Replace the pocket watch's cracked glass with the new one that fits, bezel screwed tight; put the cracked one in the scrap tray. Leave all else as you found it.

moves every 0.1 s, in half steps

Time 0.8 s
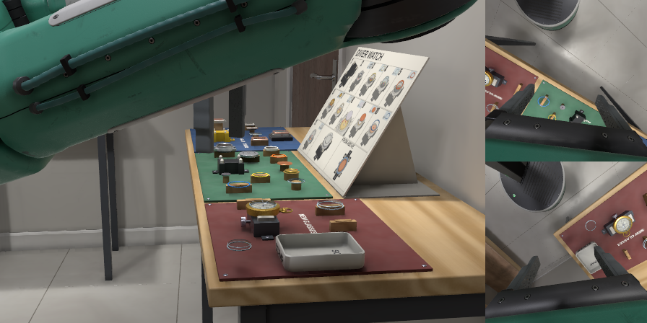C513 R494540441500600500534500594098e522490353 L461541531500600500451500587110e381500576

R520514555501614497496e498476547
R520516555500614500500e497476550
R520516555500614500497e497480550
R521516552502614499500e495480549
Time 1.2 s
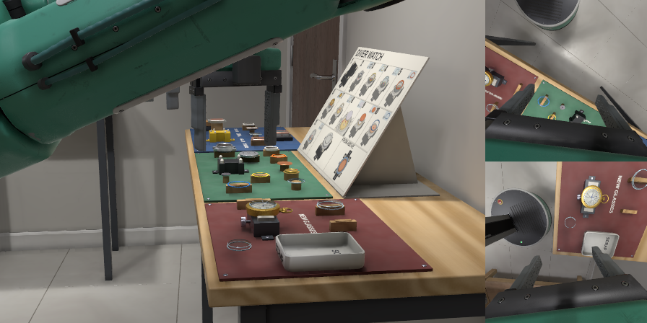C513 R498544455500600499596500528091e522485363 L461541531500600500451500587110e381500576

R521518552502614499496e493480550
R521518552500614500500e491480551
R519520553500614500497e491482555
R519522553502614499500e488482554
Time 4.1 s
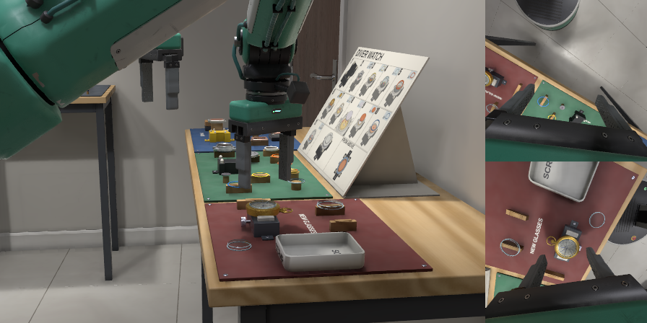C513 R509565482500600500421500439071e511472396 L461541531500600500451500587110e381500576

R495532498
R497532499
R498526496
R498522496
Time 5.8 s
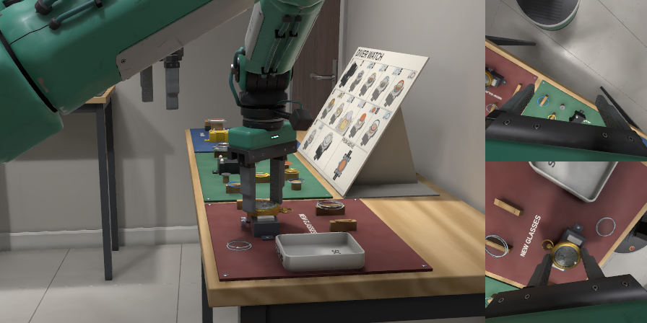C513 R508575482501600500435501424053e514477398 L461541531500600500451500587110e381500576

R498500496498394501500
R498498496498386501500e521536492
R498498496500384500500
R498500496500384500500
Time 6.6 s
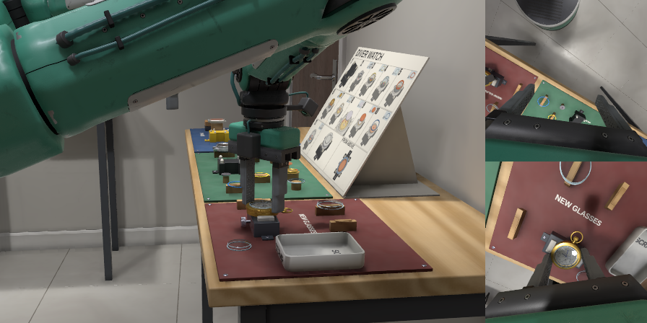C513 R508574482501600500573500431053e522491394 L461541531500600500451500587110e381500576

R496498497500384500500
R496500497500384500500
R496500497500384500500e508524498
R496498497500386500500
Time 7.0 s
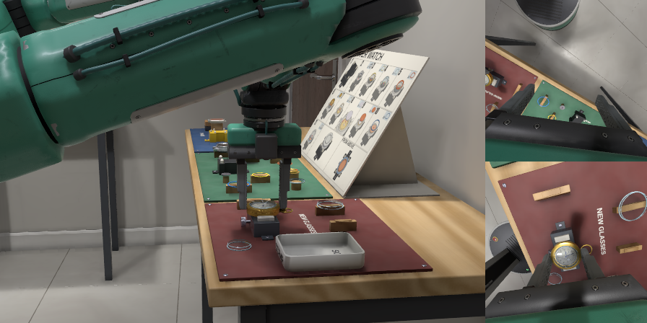C513 R508574482500600500598500518053e523496393 L461541531500600500451500587110e381500576

R496498497500386500500
R496498497500384500500
R496498497500384500500e506520499
R496498497500384500500
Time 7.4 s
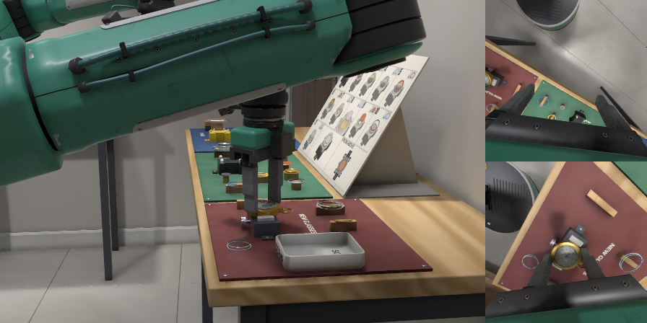C513 R508574482501600499553500585053e525500392 L461541531500600500451500587110e381500576

R496498497501386502500
R496498497501386502500e504520500
R496498497501396502500
R496500497500434500500
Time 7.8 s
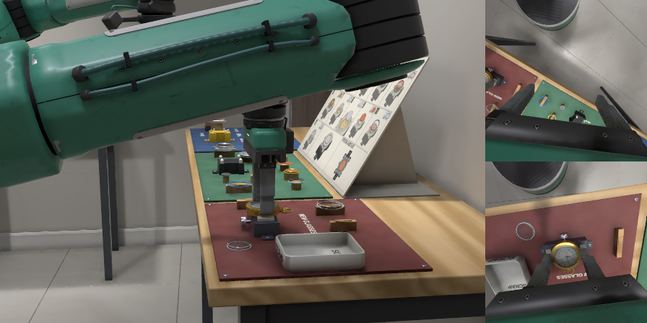C513 R508574482501600500476501597053e526504391 L461541531500600500451500587110e381500576

hold
hold
R496500497500500500510
hold
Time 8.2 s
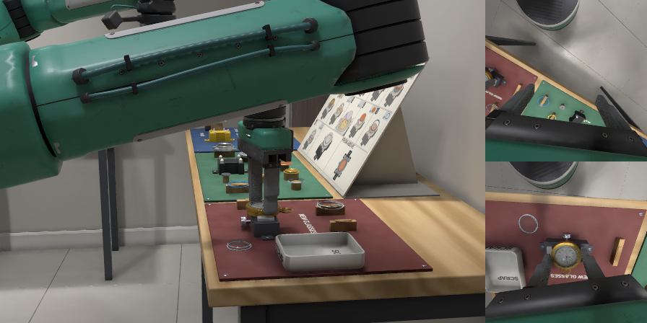C513 R508574482501600500465501594054e526504392 L461541531500600500451500587110e381500576

hold
hold
R499498498
R499498498501530502500
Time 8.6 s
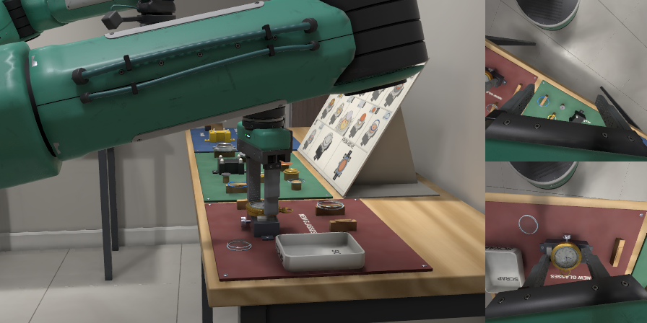C513 R508575482501600499467501595063e526504392 L461541531500600500451500587110e381500576

R499498498500574500500
R499498498500604500500e495480503
R499498498502614499500
R498496496502614499500
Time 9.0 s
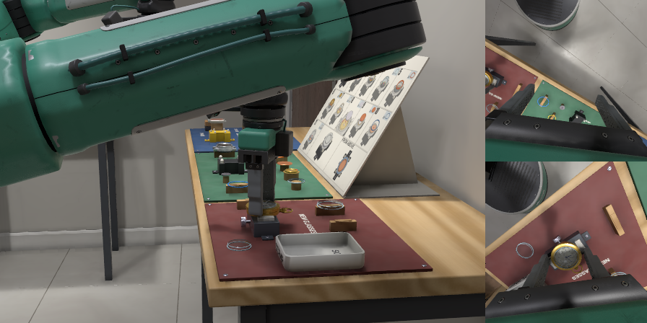C513 R508575482501600500540500592063e525501392 L461541531500600500451500587110e381500576

R498498496500614500500
R501498497500614500500
R501498497500614500500e494482505
R499498498500614500500
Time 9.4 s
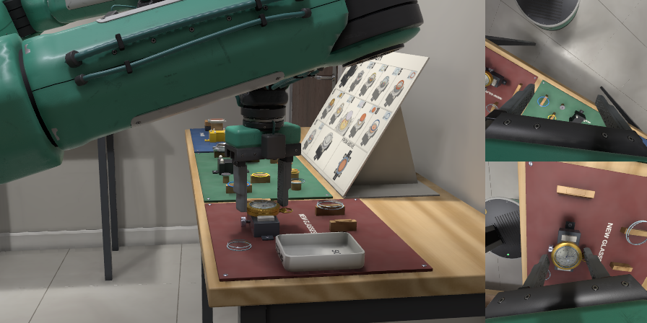C513 R508574482501600500594499533063e524497392 L461541531500600500451500587110e381500576

R499498498500614500500
R498498496500614500500e492480506
R498498496500616500500
R499498498500614500500
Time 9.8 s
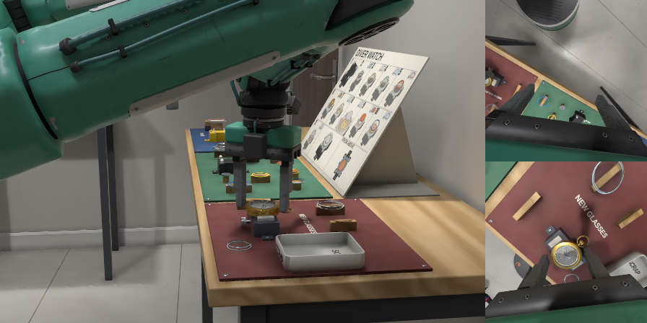C513 R508575482500600500588500452063e522492393 L461541531500600500451500587110e381500576

R499498498500614500500e487474511
R501498497500614500500
R498498496500616500500
R498498496500616500500
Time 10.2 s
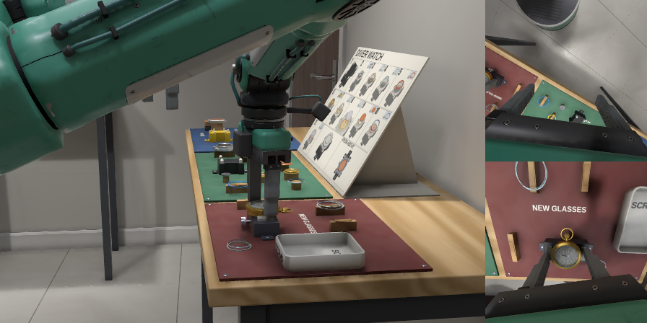C513 R508575482500600500524500403063e520487395 L461541531500600500451500587110e381500576

R499498498499614498500
R499498498500614500500
R501498497500614500500e479468517
R501498497500602500500
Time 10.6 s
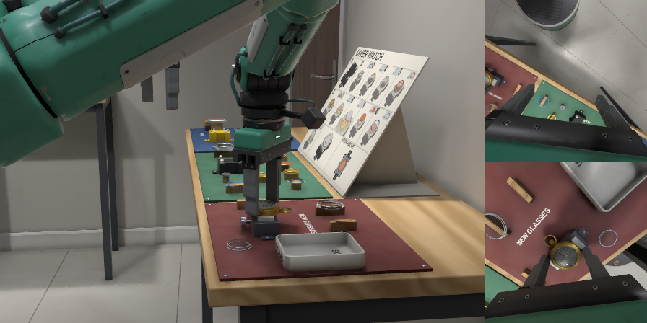C513 R508575482500600500445500417063e516480397 L461541531500600500451500587110e381500576

R499496498500582500500
R498498496500554500500
hold
hold
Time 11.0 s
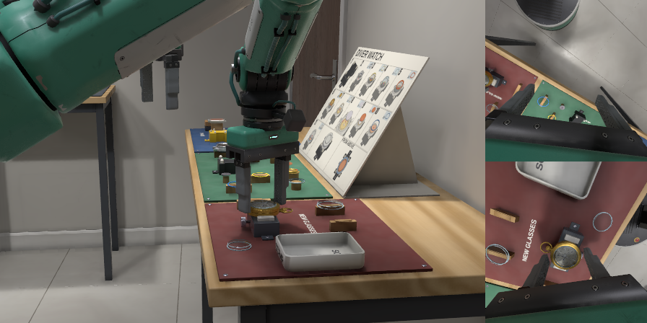C513 R508575482501600500421500438063e513476399 L461541531500600500451500587110e381500576

R499498498500500500460
R499498498500500500460
R499498498500500500460
R498498496500500500490
R498498496500500500490
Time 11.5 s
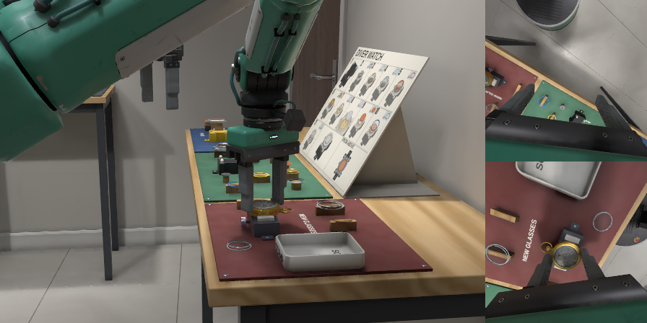C513 R508574482501600500421500438053e513476399 L461541531500600500451500587110e381500576

R498498496500482500490
R498498496500458500500
R498498496500428500500
R498498496500404500500
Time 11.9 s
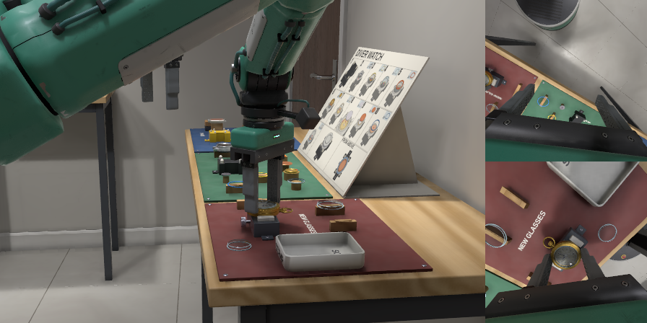C513 R508574482501600500442500419053e515479398 L461541531500600500451500587110e381500576

R498498496500390500500
R498498496500386500500
R498498496500384500500e517532494
R496498497500386500500
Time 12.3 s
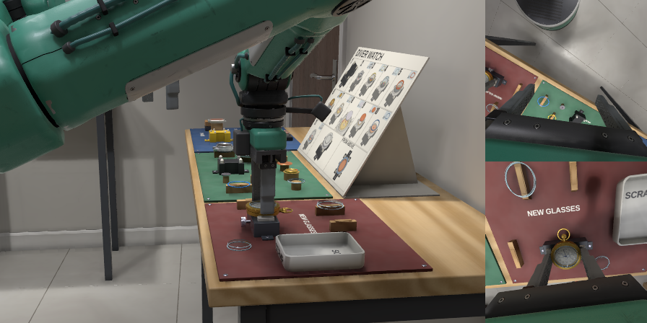C513 R508574482501600500529499404053e519486395 L461541531500600500451500587110e381500576

R497498499500386500500
R497498499501386502500
R497498499500384500500e512528497
R497498499500386500500
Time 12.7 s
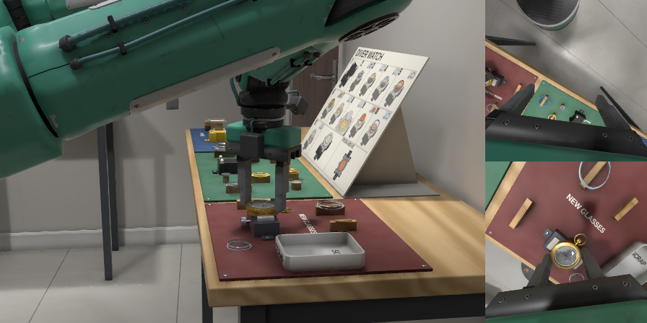C513 R508574482501600500590499457053e522491394 L461541531500600500451500587110e381500576

R497498499500386500500
R497498499500386500500e508526498
R497498499500384500500
R497498499500384500500
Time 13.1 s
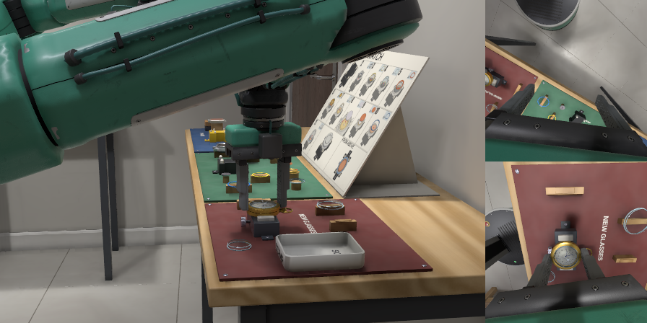C513 R508574482501600500593499538053e524496393 L461541531500600500451500587110e381500576

R496498497501384502500e506520499
R495498498501386502500
R495498498500386500500
R495498498500384500500
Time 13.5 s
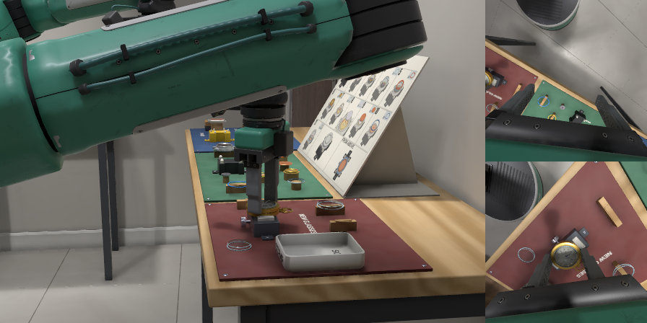C513 R508574482502600500534500594053e525500392 L461541531500600500451500587110e381500576

R495498498501386502500e505524502
R495498498499386503500
R495498498499414503500
R495498498500458500500
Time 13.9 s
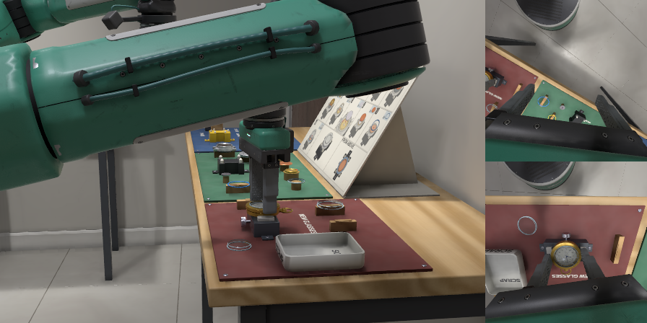C513 R508574482501600500467500594053e526504391 L461541531500600500451500587110e381500576

hold
hold
R499498498500500500500
hold
hold
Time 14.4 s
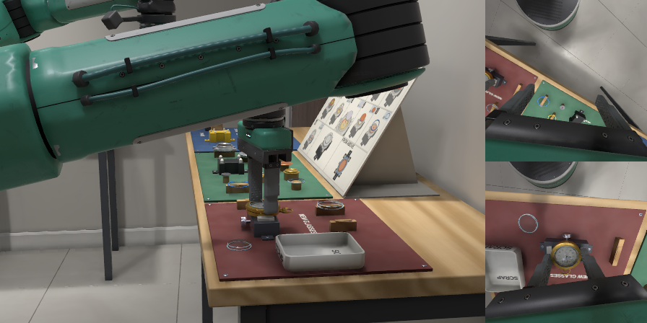C513 R508574482502600500465500594053e526505391 L461541531500600500451500587110e381500576

hold
R499498498500500500510
hold
hold
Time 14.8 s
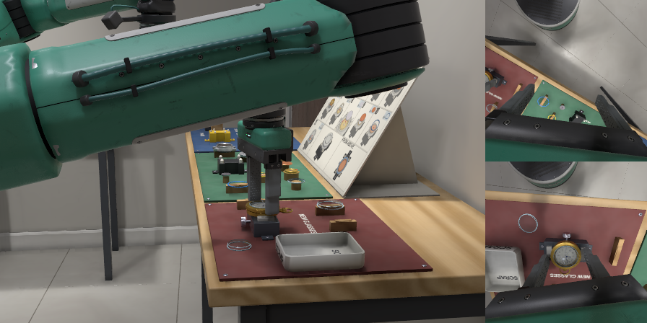C513 R508574482501600500465500594063e526505391 L461541531500600500451500587110e381500576

hold
R498498496500506500500
R496498497499544503500
R496498497499586503500
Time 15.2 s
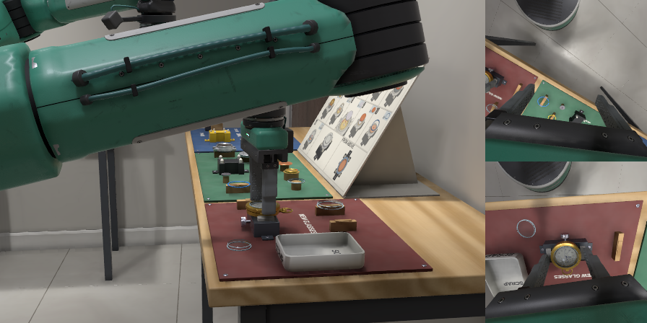C513 R508574482500600500485500599063e526504391 L461541531500600500451500587110e381500576

R496500497500608500500
R499500498499614498500e495484504
R499498498500614500500
R499496498502614499500
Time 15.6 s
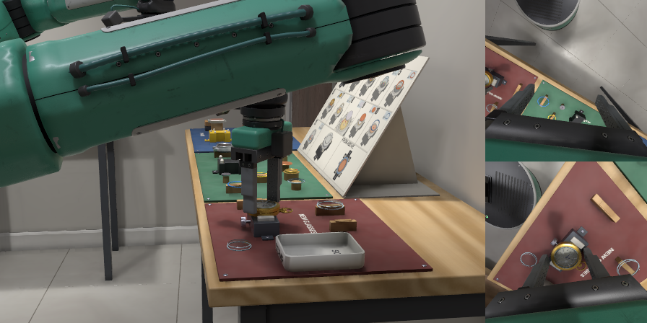C513 R508574482500600499562500578063e525501392 L461541531500600500451500587110e381500576

R498498496502616499500e495482503
R499498498500616500500
R500498496500614500500
R499498498500614500500e492478506
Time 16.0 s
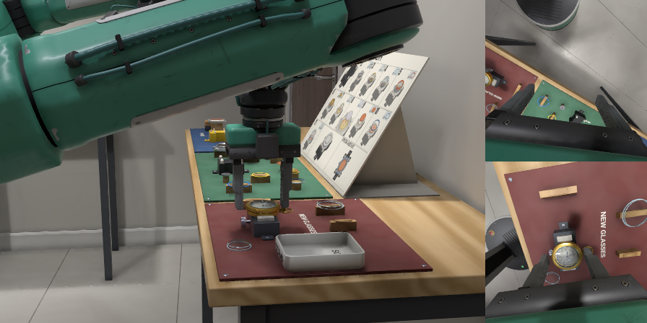C513 R508574482501600500600499506063e524497393 L461541531500600500451500587110e381500576

R499498498500614500500
R499498498500616500500
R500498496500616500500
R498498496500614500500
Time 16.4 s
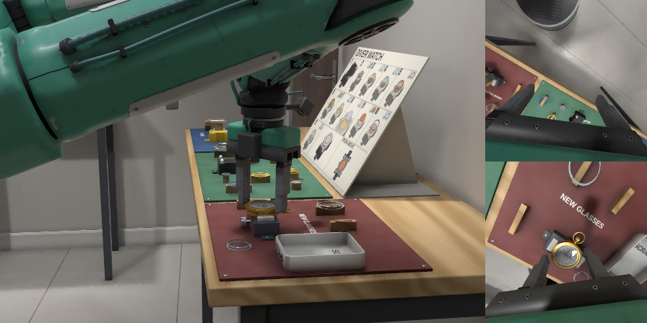C513 R508574482500600500572500430063e522492393 L461541531500600500451500587110e381500576

R499498498500614500500e488474508
R499498498500614500500
R501498497500616500500
R498498496500614500500
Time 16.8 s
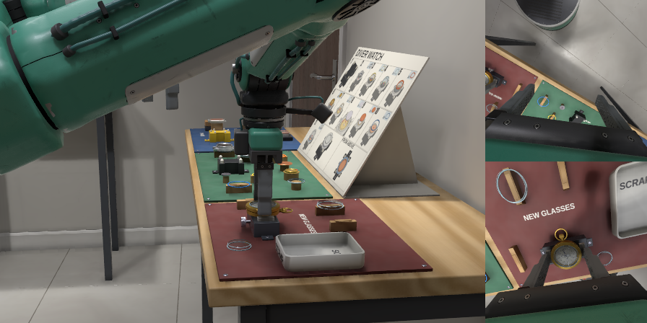C513 R508574482500600500507500400063e520487395 L461541531500600500451500587110e381500576

R500498496499614498500
R498498496500612500500
R499498498500596500500
R499498498500574500460e485478514
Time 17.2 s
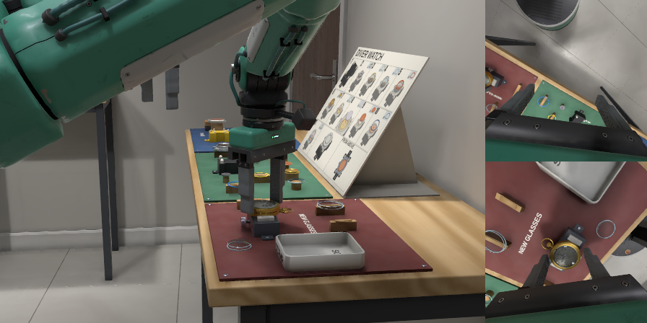C513 R508574482501600500430500428063e516481397 L461541531500600500451500587110e381500576

R501498497500544500460
R501498497500518500460
R498498496500502500490
R498498496500496500490
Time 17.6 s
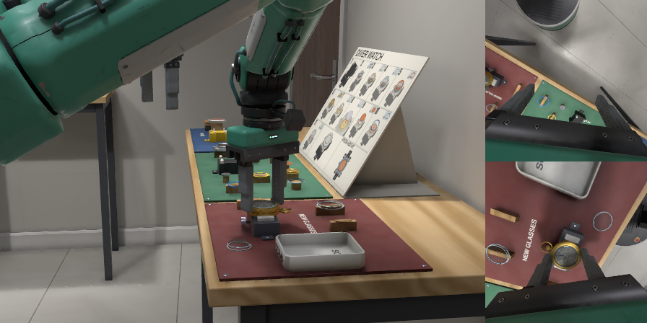C513 R508574482501600500421500438053e515479398 L461541531500600500451500587110e381500576

R498498496500476500490
R498498496500450500500
R498498496500420500500
R498498496500398500500
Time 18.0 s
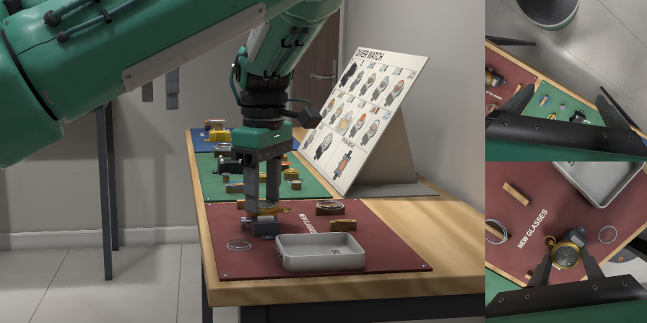C513 R508574482501600500455500411053e517482397 L461541531500600500451500587110e381500576

R498498496500388500500
R498498496500386500500e515532495
R498498496500386500500
R499498498500384500500
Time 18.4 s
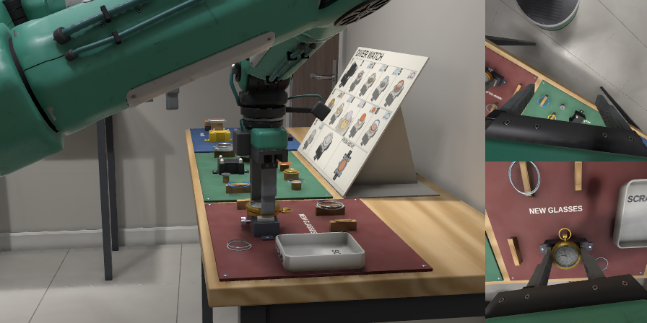C513 R508574482501600500535500406053e520488394 L461541531500600500451500587110e381500576

R499498498500384500500
R497498499500386500500e510524497
R497498499500386500500
R497498499500386500500
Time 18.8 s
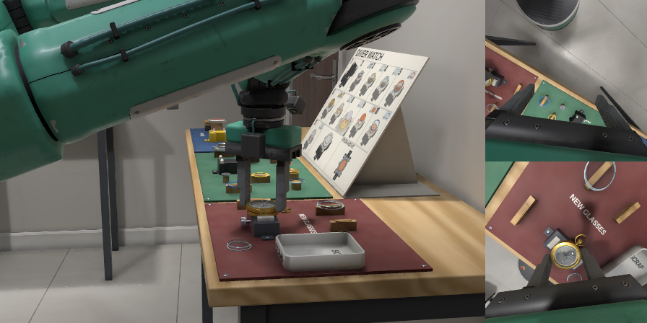C513 R508574482501600500593499463053e523493393 L461541531500600500451500587110e381500576

R497498499500386500500
R497498499500384500500e507524501
R497498499500384500500
R496498500500384500500
